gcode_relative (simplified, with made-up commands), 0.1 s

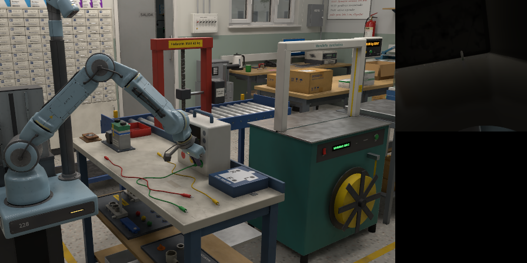R 292 576 55, 0 46 -89, 100 1 0, 11. Base. Camera 1550 -263 587, -80 54 -26, 56 83 0

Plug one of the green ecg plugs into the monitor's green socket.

G91 G1 X0.0 Y0.0 Z0.0 A0.0 B0.0 C0.0 S22.7
